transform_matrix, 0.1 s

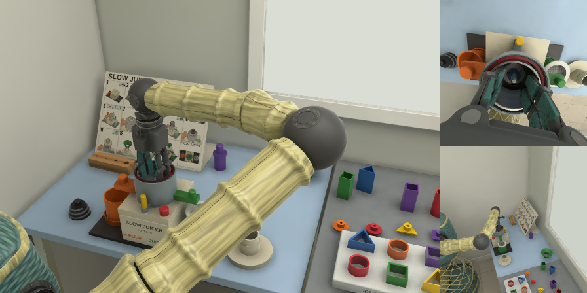R 628 -80 199, -1 0 -100, -18 -98 1, 45. Base. Camera -293 -594 926, 80 28 -53, 32 -95 -1
matrix: 0.984 -0.178 -0.006 0.628 -0.178 -0.984 -0.005 -0.080 -0.005 0.006 -1.000 0.199; gripper: 0.045
base: 0.000 0.000 0.000

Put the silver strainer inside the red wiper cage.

matrix: 0.984 -0.178 -0.005 0.629 -0.178 -0.984 -0.003 -0.080 -0.004 0.004 -1.000 0.195; gripper: 0.046
